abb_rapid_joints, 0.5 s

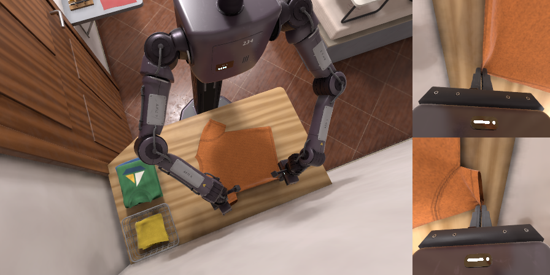R joints 70 30 -110 68 -36 -16 25, 606 -180 42, 37 7 -93, 91 17 38, 2. L joints 54 26 -77 61 -55 -25 13, 577 147 37, 21 -9 -97, -97 10 -21, 2. Torso joints 846. Base. Camera 528 -253 1159, -24 10 -96, 35 94 1
T_ROB_R: MoveAbsJ [70.1,30.3,-109.8,67.9,-35.6,-15.7,24.6], vmax, fine, tool0;
T_ROB_R: g_MoveTo 2.5;
T_ROB_L: MoveAbsJ [54.0,26.5,-76.7,61.1,-55.1,-25.4,13.5], vmax, fine, tool0;
T_ROB_L: g_MoveTo 2.5;
Set_torso [845.8];
Set_base [0.0,0.0,0.0];

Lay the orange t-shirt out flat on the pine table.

T_ROB_R: MoveAbsJ [73.5,34.9,-107.8,78.3,-41.1,-20.5,30.5], vmax, fine, tool0;
T_ROB_R: g_MoveTo 0.2;
T_ROB_L: MoveAbsJ [53.7,29.2,-76.6,66.0,-54.9,-26.5,13.9], vmax, fine, tool0;
T_ROB_L: g_MoveTo 0.4;
